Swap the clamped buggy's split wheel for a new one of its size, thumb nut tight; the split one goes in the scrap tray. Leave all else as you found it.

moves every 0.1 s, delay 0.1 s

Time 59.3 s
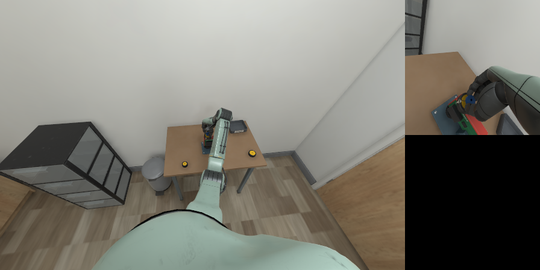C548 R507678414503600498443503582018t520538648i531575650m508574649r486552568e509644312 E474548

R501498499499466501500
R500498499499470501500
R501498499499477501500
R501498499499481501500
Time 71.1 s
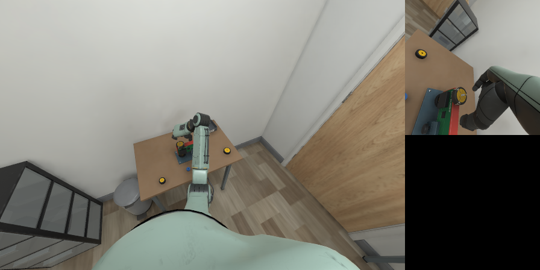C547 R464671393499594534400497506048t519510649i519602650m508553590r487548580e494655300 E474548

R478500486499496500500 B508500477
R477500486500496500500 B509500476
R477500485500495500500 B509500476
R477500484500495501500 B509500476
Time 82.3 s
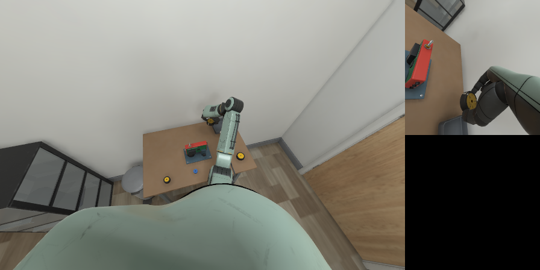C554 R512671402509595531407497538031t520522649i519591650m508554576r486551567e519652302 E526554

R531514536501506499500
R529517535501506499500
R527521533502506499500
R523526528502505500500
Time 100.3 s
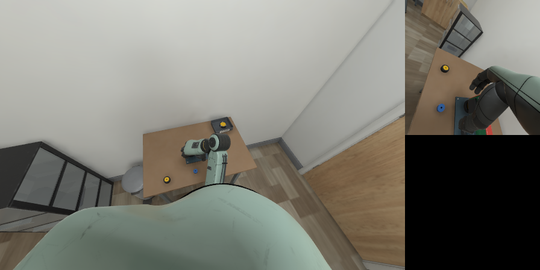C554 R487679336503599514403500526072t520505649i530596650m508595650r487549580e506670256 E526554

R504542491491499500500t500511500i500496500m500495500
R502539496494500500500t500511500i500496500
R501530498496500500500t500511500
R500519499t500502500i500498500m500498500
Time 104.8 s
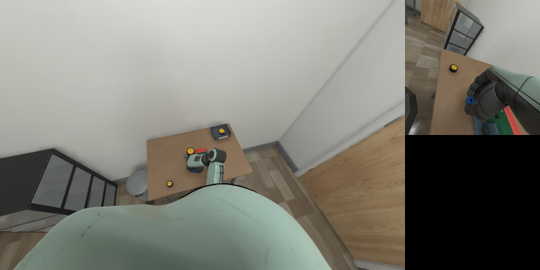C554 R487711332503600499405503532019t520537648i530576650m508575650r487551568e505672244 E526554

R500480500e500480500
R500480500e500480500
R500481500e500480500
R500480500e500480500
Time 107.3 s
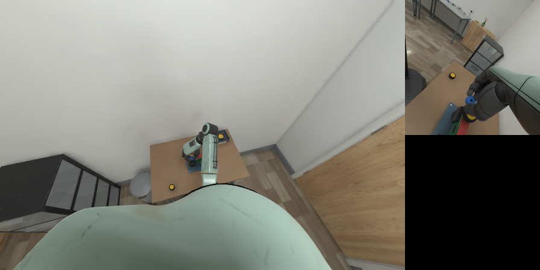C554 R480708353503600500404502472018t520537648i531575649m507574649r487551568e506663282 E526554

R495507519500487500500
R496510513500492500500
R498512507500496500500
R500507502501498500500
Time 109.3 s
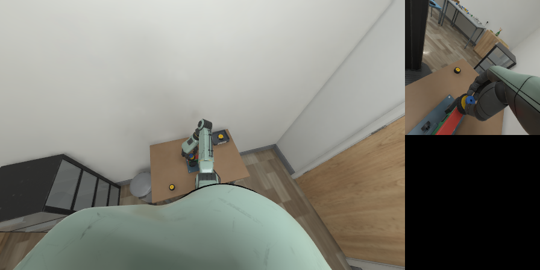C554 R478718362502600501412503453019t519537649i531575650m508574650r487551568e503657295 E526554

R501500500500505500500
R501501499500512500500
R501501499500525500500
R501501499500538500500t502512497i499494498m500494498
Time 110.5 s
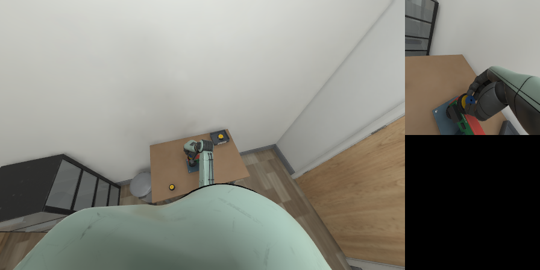C554 R478718362501600498430502571018t520538648i531575649m508575649r487551568e504669260 E526554

R500501499501530499500
R500501499501529499500
R500501499500528499500
R500501499500528500500
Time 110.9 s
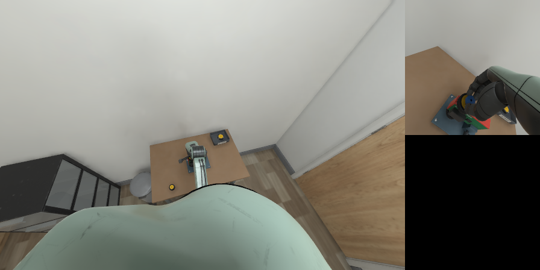C554 R478718362500600498473502596018t520538648i531575650m508575649r487551568e504670252 E526554

R500501499500529500500
R500501499500529499500
R500501499500528499500
R500501499500529500500
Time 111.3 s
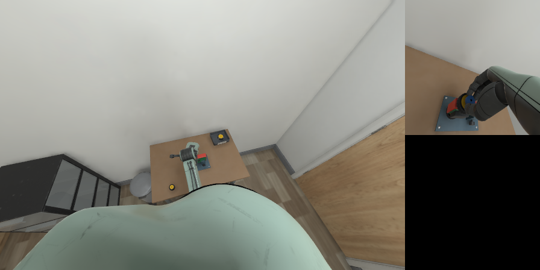C554 R478718361499600498517502599018t520538648i531575650m508575649r487551568e503670250 E526554

R500501499499531500500
R500501500499532499500
R500501500499534499500
R499501499499537500500
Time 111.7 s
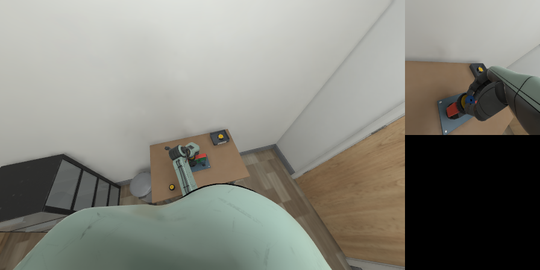C554 R478718362499600499560502580018t521538648i531575650m508574649r487551568e500670256 E526554

R499501500499539500500
R500501500499541500500
R500500500499542500500t500512497m499494498
R500500500499529500500t500505499i499497499m500498499
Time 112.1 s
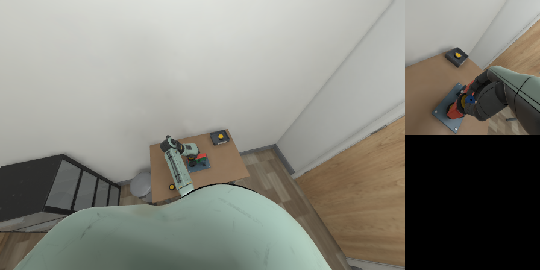C554 R477718362497600500595502530018t521538648i531575650m508574649r487551568e492666270 E526554

R500500500499511500500t499500500i500501500m501500500
R500500499499501500500t500499500m500501500
R500500499499498500500i500501500m500501500
R500500500500485500500t500499500i500501500m500501500
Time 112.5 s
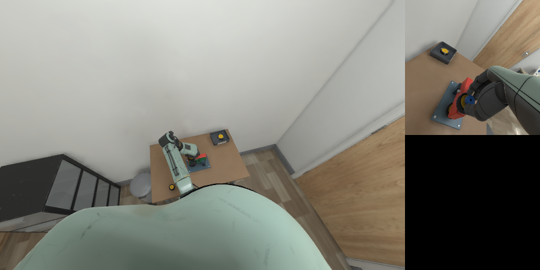C554 R477718362498600500599502513021t520536649i531577650m509575649r487551568e488664277 E526554

R500500501500468500500t500499500i500502500m500502500
R500500500500459501500t500495500i500505500m500506500r500499502
R501500499501459501500i500504500m500506500r500498506
R500500499501461501500m500505500r500499506
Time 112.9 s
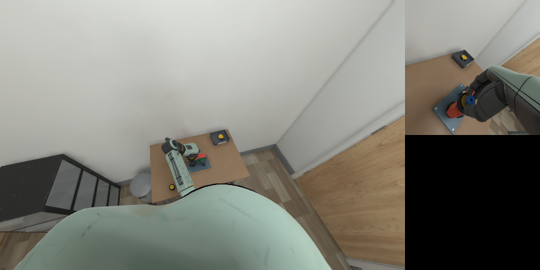C554 R478718361498600497582503557028t520533649i531581650m508579649r487551569e493667267 E526554

R500500500501463500500t499499500i499500500m500501500r500499507
R500500501501466500500r500499506
R500499500501467501500r500499505
R501499500501469501500
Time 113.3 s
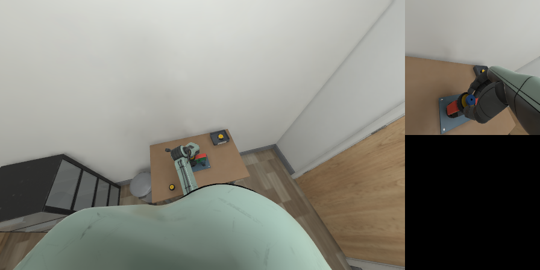C554 R478718361500600497540503592032t519531649i531582650m508582649r487549578e500670255 E526554

R501499500501471501500
R500499501501471501500
R500500501501472501500
R501500500500472501500
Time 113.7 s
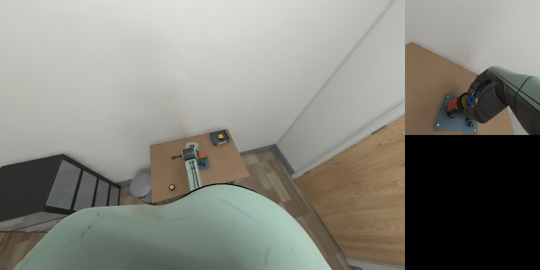C554 R478718361501600497496503600032t519531649i530581650m508582649r487549579e503670250 E526554

R501500500500472501500
R501499501501473501500
R500500500500472501500
R500500500500470500500
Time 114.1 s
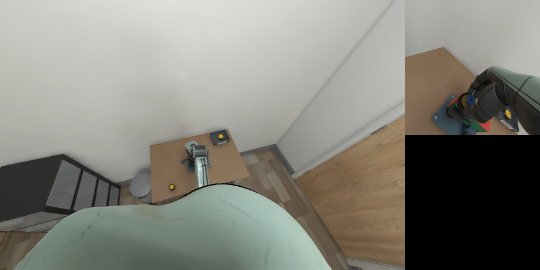C554 R478718361501600498455502589032t519531649i530581650m508582649r487549579e504670252 E526554

R500500501500469500500
R501499501499467500500
R501499500499464500500
R501500500499462501500
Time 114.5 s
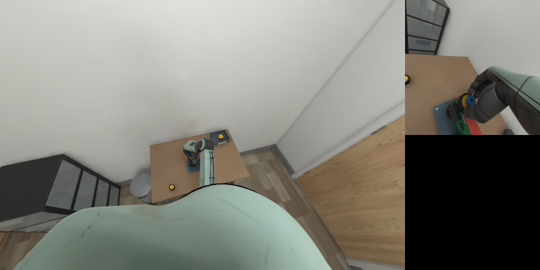C554 R478718361503600499418503557032t519531649i530581650m508582649r487549579e505669262 E526554

R500500501499460501500
R500499501499458500500
R501499501499456499500t500504500i500498500m500498500
R500500501499455500500t500505500i500494500m500494500
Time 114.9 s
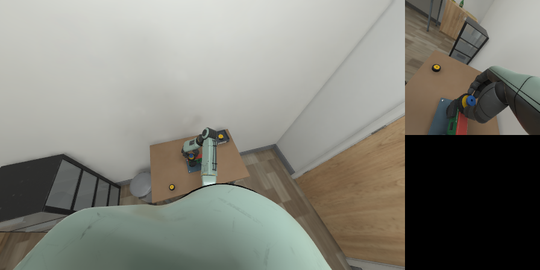C554 R478718362502600501400502497032t519531649i530581650m508582649r487549579e506664279 E526554

R500499500499460500500t500505500m500491500
R500499500499478500500t500505500m500496500
Rt500504500i500495500m500501500
R501499499499499499500t500504499i500499500m500498499
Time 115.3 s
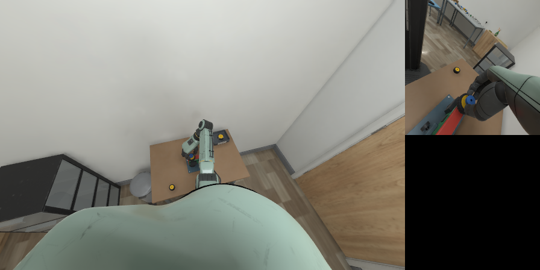C554 R478718362501600502411502454022t520535649i530576650m508576650r487549579e504658294 E526554

Rt501509497i500497499m499494498r500500497
Rt501510497i499497499m499493498
R499500500500506500500t501511497i499495498m499492497r500500496
R500500500500524500500m500493498r500500497
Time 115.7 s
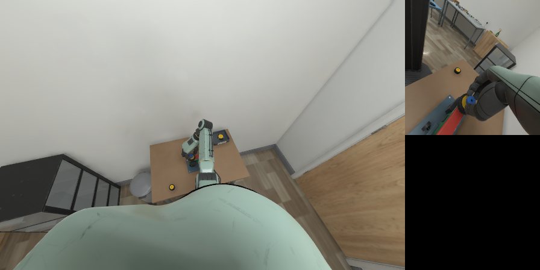C554 R478718362502600501411502454019t520537648i530575650m508576650r487549577e504657295 E526554

R500500500500540500500m500493498r500500497
R500500500501545500500t500512497i499495499m500492498r500500497
R500501500501544500500t501514496i499494499m500491497r500501497
R500501500500542500500t501515496r500501497
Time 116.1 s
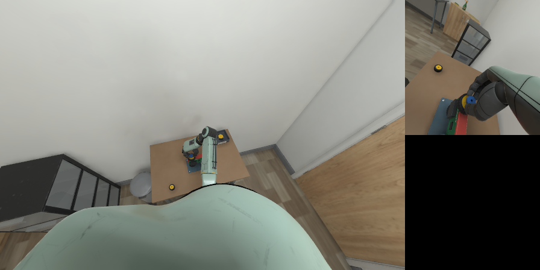C554 R478718362502600499401502510019t520537648i530574650m508576650r487549573e506664281 E526554

R500501500500541499500r500501497
R500501499501539499500r500501497
R501501499501535500500
R501501500501531500500
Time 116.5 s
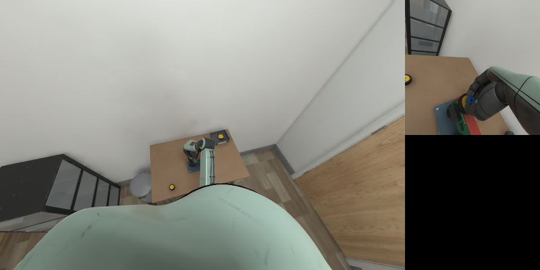C554 R478718361502600498425502566018t520538649i530574650m509576650r487550569e505669263 E526554

R501501500500530499500t500514496i499494498r500501499
R500501500500530499500
R500501500500529499500
R501501499500528499500
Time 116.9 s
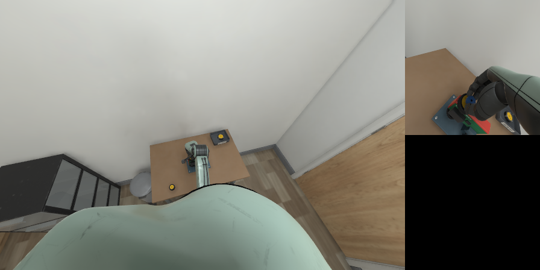C554 R478718362500600498462502592018t520538649i530574650m509576650r487551568e504670253 E526554

R501501499500528499500
R501501499500528499500
R501501499500528500500
R501501499500528500500
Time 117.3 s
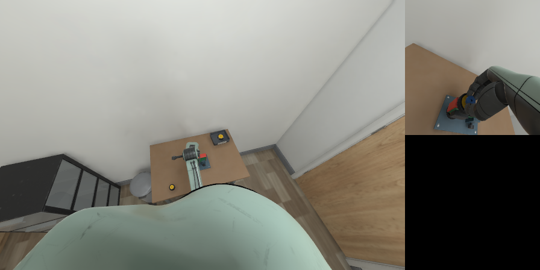C554 R478718361500600498504502600018t520538649i530574650m509576650r487552568e504670250 E526554

R501501499499529499500
R501501499499531499500
R501501499499533500500
R501501499499534500500
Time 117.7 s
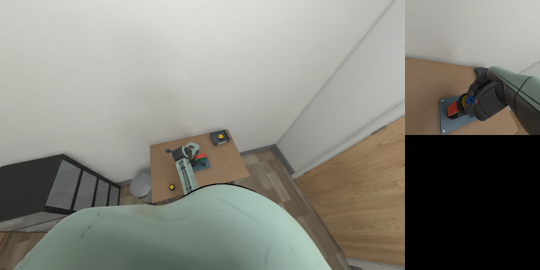C554 R478718361499600499548502588018t520538649i530574650m509576650r487552568e501670254 E526554

R501501499499536499500
R501501499499539499500
R500501499499541500500
R500501499499543500500t499514496
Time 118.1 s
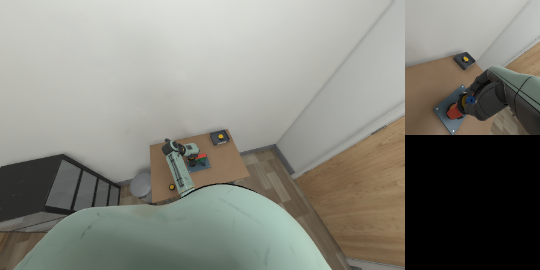C554 R478718362498600500584502554018t520538649i530574650m509576650r487552568e494668265 E526554

R501500499499532500500t500506498i500497499m500496498
Rt500499500i500501500m500499500
R500499498m500501500
R500499498499498500500m500501500
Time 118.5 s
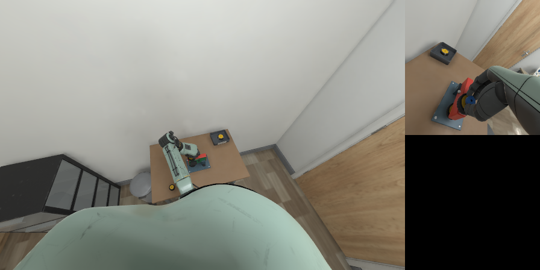C554 R478718361498600500599502512021t520536649i531575650m509576650r487552568e488664277 E526554

R500500499499487500500t499500500i500501500m500501500
R499501500500469501500t499499500i500501500m500502500
R499500500500459501500t499495500i500505500m500505500r500499501
R500499500501458500500i500506500r500498506
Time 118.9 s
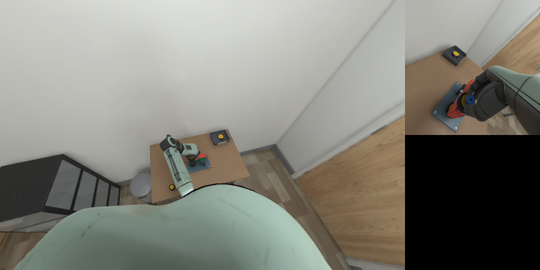C554 R478718361498600498591503541024t520535649i531578650m509578650r487552568e491666271 E526554

R500499500501459501500t499497500i499505500r500497508
R500499501501461501500i500502500m499501500r500498508
R500499501501464501500i500499500r500499506
R500499501502466501500r500500504
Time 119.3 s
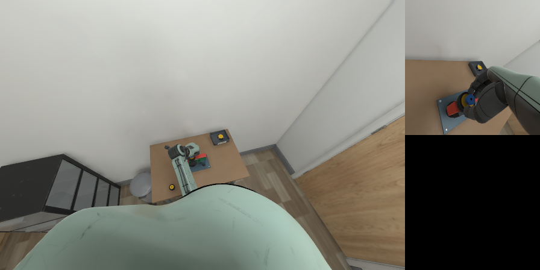C554 R478718361499600496553504585033t520531649i530583650m508582650r487548576e499669258 E526554

R500498501502468501500
R500498501502470500500
R500498501501471500500
R500498501501471501500
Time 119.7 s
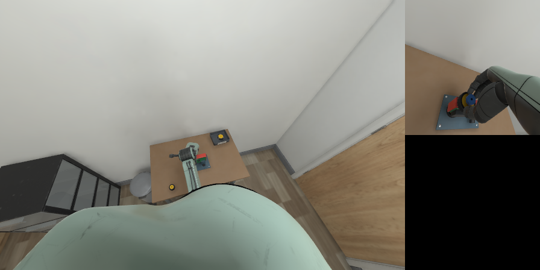C554 R478718361501600497508503600032t520531649i531581650m508582650r487548579e503670251 E526554

R500499501501472501500
R501499500501472501500
R501499500501472501500
R501499501500471501500
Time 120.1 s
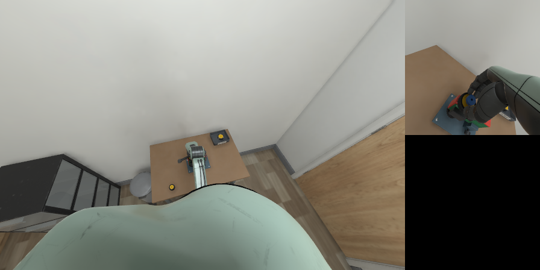C554 R478718361501600498465503594032t520531649i531581650m508582650r487548579e504670251 E526554

R500499501500470500500
R500499501500469500500
R500499501500468501500
R501499501500465501500
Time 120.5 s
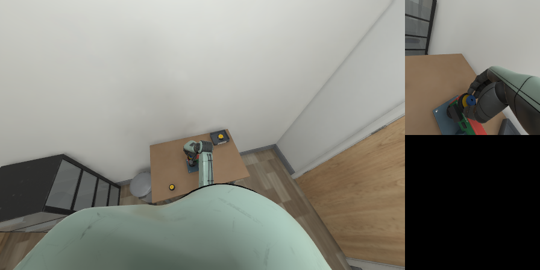C554 R478718361502600499427503568032t520531649i531581650m508582650r487548579e504670258 E526554

R501499501499463500500
R501499501499460500500
R500500501499458500500
R500500501499457500500t500504500i500497500m500497500
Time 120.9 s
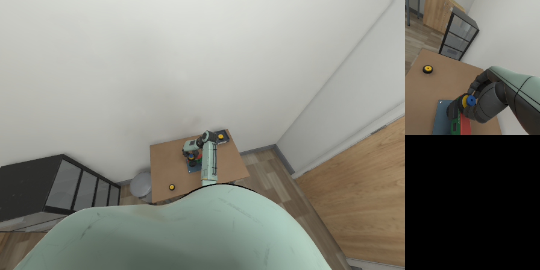C554 R478718361502600500401502516032t520531649i531581650m508582650r487548579e505666274 E526554

R500499501499455500500t500506500i500495500m500495500
R500498501499459500500t500506500i500495500m500495500
R500499500499476500500t500505500i500494500m500495500
R500499500499492499500t500500499i500495500m500495500
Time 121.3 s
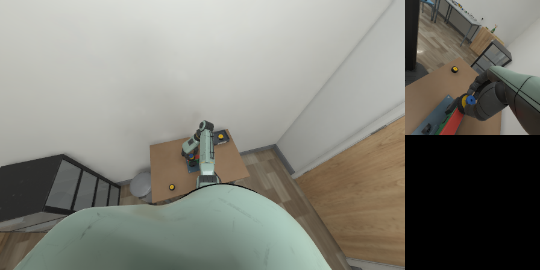C554 R478718362501600501410502456022t520536649i531577650m508577650r487548579e504658292 E526554

Rt500506498i500497499m500498499
Rt501512497i499495498m500496498r500500497
R501500500500505500500t502517496i499494498m500495497r500500496
R500500500500522500500t501511497i499497499m500496498
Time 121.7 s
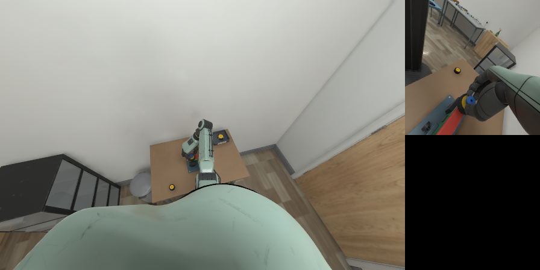C554 R478718362502600501411502454019t519537649i531575650m508576650r487548578e504657295 E526554

R500500499500538500500t501510497i499495498m500495498r500500497
R500500499501544500500t501511497i499494498m500494498r500500497
R499500499501545500500t501512497i499493498r500500497
R500500499500543500500t502514496i499492498m500493497r500501497
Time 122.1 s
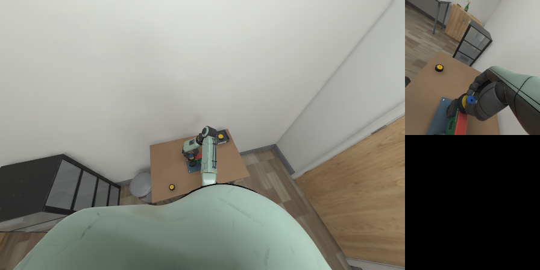C554 R478718362502600500400502499019t520538648i531575650m508576650r487549574e505663282 E526554

R500500499500541500500t502515496m500493497r500501497
R499501499501539500500m500492497r500501497
R500500499501536499500i498493498r500501497
R500500499501532499500
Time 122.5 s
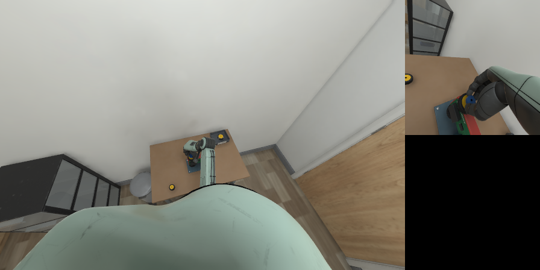C554 R478718361501600498419502559018t520538648i532575650m508575650r487550570e505669264 E526554

R500501500501531500500
R500501500501530500500r500502499
R500501500500529499500
R500501500500528499500
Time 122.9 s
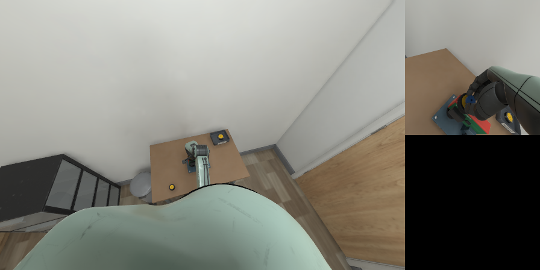C554 R478718362500600498461502592018t520538648i531575650m508575650r487551568e504670253 E526554

R500501500500528499500
R500501500500528500500
R500501499500528500500
R500501499500528499500
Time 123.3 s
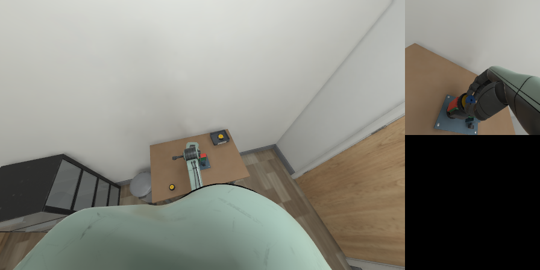C554 R478718361499600498503502600018t520538648i531575650m508575650r487552567e503670250 E526554

R500501500500529499500
R500501500500531500500
R500500500500532500500
R500500500499534500500
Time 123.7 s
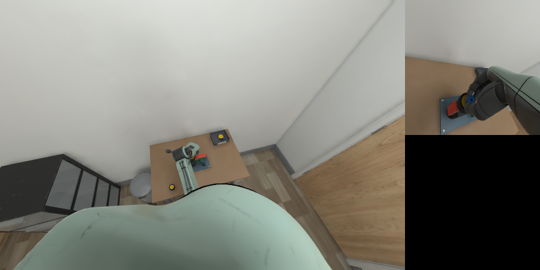C554 R478718361498600499547502588018t521538648i531575650m508575650r487552567e501670254 E526554

R500501500499537500500
R500501500499538499500
R500500500499540499500
R500500500499543500500
